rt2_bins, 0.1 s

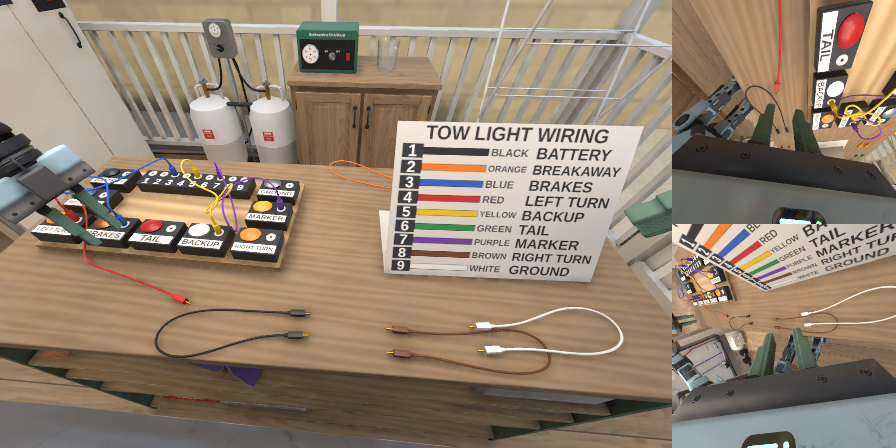R 424 -342 1119, 10 58 -81, 3 -82 -58, 26. L 427 403 1028, -5 -37 -93, 92 -38 10, 26. Base. Head 5 47. Camera 177 7 1346, 68 6 -73, 8 -100 0

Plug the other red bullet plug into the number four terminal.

0 128 128 128 128 128 128 196 122 116 113 111 139 128 194 128 128 128 128 128
